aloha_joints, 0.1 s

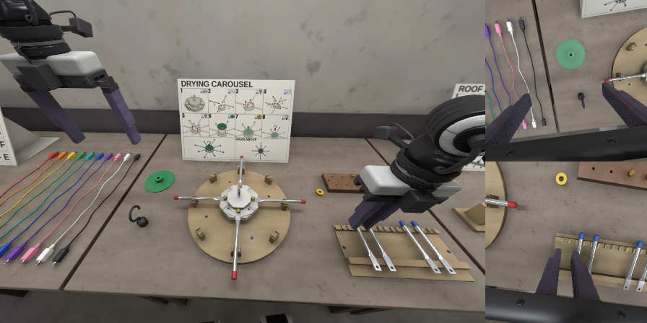R joints 105 78 -96 135 -82 93 -116, 311 -298 861, 1 1 -100, -11 -99 -1, 18. L joints 123 45 -105 83 -69 102 -150, 492 289 1008, 0 0 -100, -11 -99 0, 128. Torso joints 252. Base. Camera 152 -6 1226, 73 -6 -68, -8 -100 0
[2.142, 0.793, -1.824, 1.443, -1.196, 1.783, -2.616, 1.00, 1.831, 1.365, -1.670, 2.362, -1.425, 1.632, -2.027, 0.14, 0.252, 0.000, 0.000, 0.000]

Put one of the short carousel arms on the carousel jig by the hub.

[2.142, 0.793, -1.825, 1.443, -1.197, 1.783, -2.616, 1.00, 1.801, 1.473, -1.684, 2.405, -1.469, 1.631, -2.093, 0.14, 0.252, 0.000, 0.000, 0.000]
